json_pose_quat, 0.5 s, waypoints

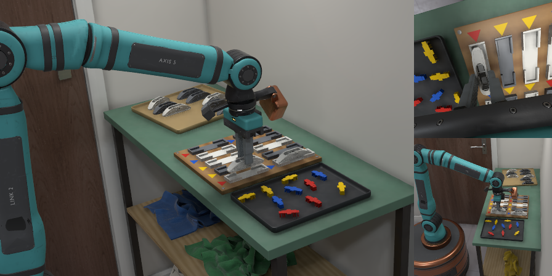R 627 -16 62, 0 0 -100, -4 100 0, 20. Camera -30 -1305 761, 36 84 -40, 90 -43 -9
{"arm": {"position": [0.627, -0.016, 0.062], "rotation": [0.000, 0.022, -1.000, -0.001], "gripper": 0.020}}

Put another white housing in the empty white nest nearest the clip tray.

{"arm": {"position": [0.627, -0.015, 0.046], "gripper": 0.000}}
